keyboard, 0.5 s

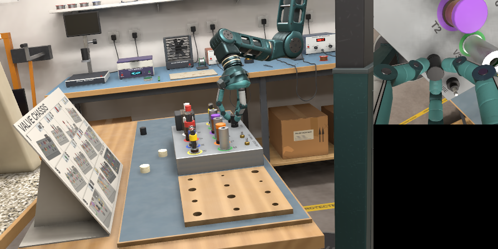R 118 354 1353, -8 100 3, -47 -6 88, 20, tips 0 -19 153, 16 9 153, -16 9 153. Base. Camera 452, -3 26 96, 99 10 0

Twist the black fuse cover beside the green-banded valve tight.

> k4 e56 j1 x17 thumb 0 0 -1 index -4 -3 -1 middle 2 -1 -1
